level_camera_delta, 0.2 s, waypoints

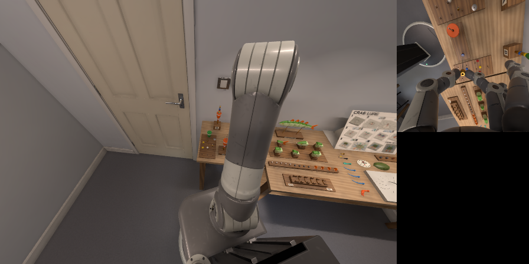R 287 636 516, 0 100 0, 45 0 89, 8, tips 0 -17 176, 30 100 174, 0 15 179, -30 100 173. Camera 871, 0 77 64, 100 0 0

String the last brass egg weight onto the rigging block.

R500502500500500500492t500506498i500500500m500491497r500500500
